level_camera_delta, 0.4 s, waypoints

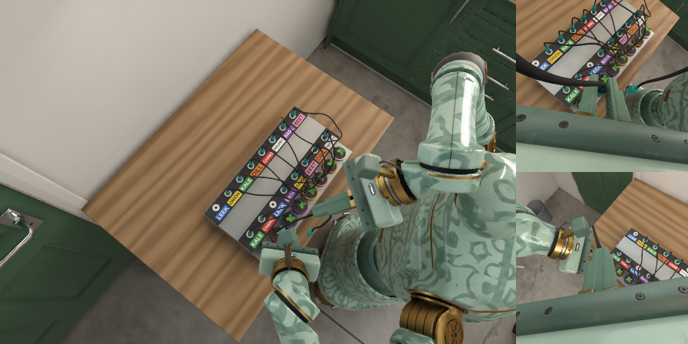R 136 558 123, -69 71 -15, -22 0 98, 0. L 102 734 109, 9 73 68, 99 0 -13, 12. Base. Camera 1030, 5 95 32, 100 -5 0

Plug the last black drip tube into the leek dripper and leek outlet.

R522527504501500501501 L500405501504500499488 B500500500
